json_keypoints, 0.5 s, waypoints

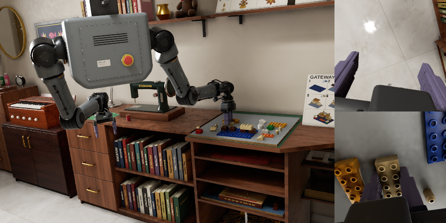R 264 -705 793, 0 0 -100, -55 83 1, 30. L 463 -11 809, 0 0 -100, 0 -100 0, 94. Base. Camera -1371 257 1367, 91 -33 -25, -36 -93 -9
{"right": {"points": [264.4, -705.2, 913.4, 278.1, -725.7, 793.3, 250.2, -683.7, 793.6]}, "left": {"points": [463.2, -11.3, 929.3, 463.2, -68.3, 809.3, 463.2, 45.7, 809.3]}, "base": [0.0, 0.0, 0.000]}

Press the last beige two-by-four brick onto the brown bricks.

{"right": {"points": [205.9, -676.2, 945.7, 211.1, -684.0, 825.7, 200.1, -667.4, 825.8]}, "base": [-0.1, 0.1, 0.000]}
